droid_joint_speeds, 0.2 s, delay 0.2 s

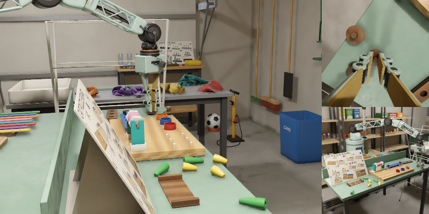R joints -16 74 42 0 64 -104, 1067 306 38, 0 1 -100, -86 -51 0, 13. Torso joints 228. Base. Camera 782 -1412 396, 18 96 -20, 98 -19 -2

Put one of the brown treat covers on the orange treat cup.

[0.04, -0.39, 0.82, 0.00, -0.44, 0.09, 1.00, 0.000, 0.000, 0.000, 0.00]
